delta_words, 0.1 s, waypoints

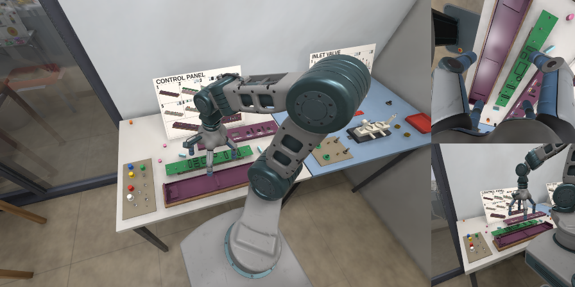R -12 594 406, 1 100 0, 11 0 99, 142, tips 0 -80 158, 80 0 158, 0 80 158, -80 0 158. Base. Head -23 52. Camera 760, 0 79 61, 100 0 0

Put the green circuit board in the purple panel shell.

R right 6 down 24 away 2 cw 16 tipleft 1 open 1i500500500m500500500r500500500 B500500500 E501500
